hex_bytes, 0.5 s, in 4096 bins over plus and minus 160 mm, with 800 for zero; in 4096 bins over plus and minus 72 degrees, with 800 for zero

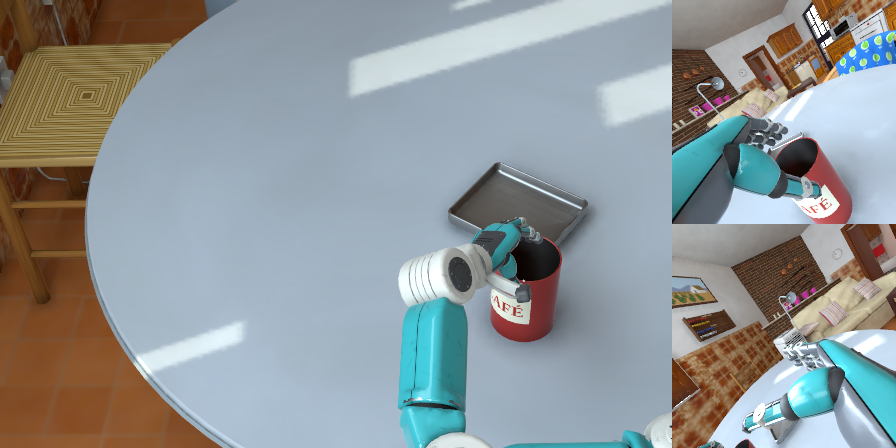R 492 708 806, -98 -6 18, 19 -11 98, 63, tips 10 -8 81, 14 69 82, 3 70 83, -8 70 80, -19 69 68. L 156 867 798, 52 83 21, -32 42 -85, 55, tips 10 2 83, 14 -62 83, 3 -64 83, -8 -64 81, -19 -64 70. Camera 1019, -5 70 71, 100 7 0

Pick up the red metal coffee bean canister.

8008008008008008000008008008008008008008008008008008008008008008007838329F280B8008059068087387E77FF8507FB80182E7FA80182F80180083280B
